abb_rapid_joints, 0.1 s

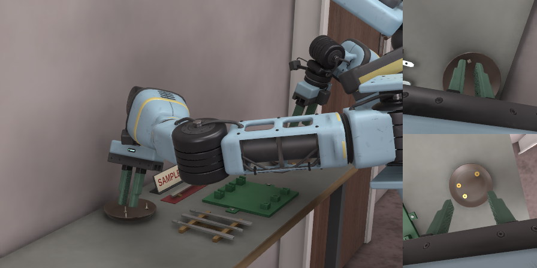R joints 90 61 -47 129 -109 104 64, 462 -298 117, 30 -3 -95, -12 -99 -1, 60. L joints 109 27 -77 71 -117 107 133, 622 260 44, -1 34 -94, 100 5 1, 16. Torso joints 353. Base. Camera -168 1343 570, 48 -84 -27, -87 -50 3
T_ROB_R: MoveAbsJ [89.7,60.8,-46.8,128.9,-108.7,103.7,64.2], vmax, fine, tool0;
T_ROB_R: g_MoveTo 59.7;
T_ROB_L: MoveAbsJ [108.9,26.8,-76.9,71.0,-117.1,107.2,132.9], vmax, fine, tool0;
T_ROB_L: g_MoveTo 16.2;
Set_torso [352.9];
Set_base [0.0,0.0,0.0];

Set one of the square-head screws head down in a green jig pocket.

T_ROB_L: MoveAbsJ [108.4,26.7,-77.0,70.8,-117.4,106.7,132.9], vmax, fine, tool0;
Set_base [-0.1,0.0,0.0];
